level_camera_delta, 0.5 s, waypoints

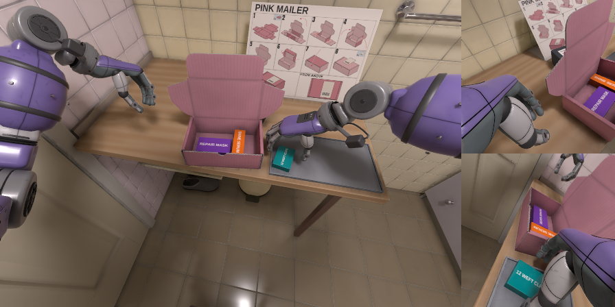R 156 416 325, 0 100 0, -92 0 40, 78, tips 15 0 125, 21 93 126, 4 93 125, -13 94 122. L -232 326 417, 26 94 -24, -48 -9 -88, 24, tips 15 -28 124, 21 -66 125, 4 -67 125, -13 -67 121. Base. Head 7 53. Camera 1286, 0 79 61, 100 0 0

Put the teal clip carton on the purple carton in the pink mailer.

R498526498500499500486t500508500i500493500m500492500r500492500 L500500500500500500501t500500500i501500500m500501500r500500500 B500500500
